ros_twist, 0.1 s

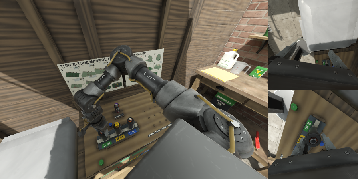R 443 -78 134, 0 0 -100, 90 44 0, 57. L 441 354 346, 0 0 -100, 80 -60 0, 110. Base. Camera 115 -56 694, 58 -51 -64, -66 -75 0

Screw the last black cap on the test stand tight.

right_twist: {linear: {x: 0.000, y: 0.000, z: 0.000}, angular: {x: -0.01, y: 0.00, z: 1.95}}
right_gripper: {position: 0.057}
left_twist: {linear: {x: 0.000, y: 0.000, z: 0.000}, angular: {x: 0.00, y: 0.00, z: 0.00}}
left_gripper: {position: 0.110}
cmd_vel: {linear: {x: 0.000, y: 0.000}, angular: {z: 0.00}}
